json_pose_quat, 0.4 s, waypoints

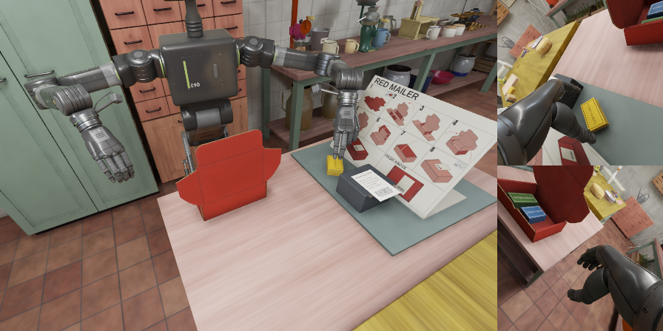R 451 -324 971, 0 0 -100, 87 49 0, 57, tips 15 10 125, 21 83 126, 4 83 125, -12 84 121, -27 85 109. L 518 359 925, 0 0 -100, -88 48 0, 94, tips 14 8 124, 23 -102 126, 6 -101 125, -10 -40 66, -21 -40 59. Base. Camera 1115 -134 1430, -75 22 -62, 31 95 -4
{"right": {"position": [0.451, -0.324, 0.971], "rotation": [0.001, -0.504, -0.864, -0.001], "gripper": 0.057, "thumb": [0.015, 0.010, 0.125], "index": [0.021, 0.083, 0.126], "middle": [0.004, 0.083, 0.125], "ring": [-0.012, 0.084, 0.121], "little": [-0.027, 0.085, 0.109]}, "left": {"position": [0.518, 0.359, 0.925], "rotation": [0.002, -0.508, 0.861, 0.000], "gripper": 0.094, "thumb": [0.014, 0.008, 0.124], "index": [0.023, -0.102, 0.126], "middle": [0.006, -0.101, 0.125], "ring": [-0.010, -0.040, 0.066], "little": [-0.021, -0.040, 0.059]}, "base": [0.000, 0.000, 0.000]}

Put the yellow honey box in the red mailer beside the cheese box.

{"right": {"little": [-0.028, 0.084, 0.110]}, "left": {"position": [0.524, 0.359, 0.855], "rotation": [0.001, -0.500, 0.866, 0.001], "thumb": [0.015, 0.007, 0.124], "middle": [0.006, -0.102, 0.125]}}
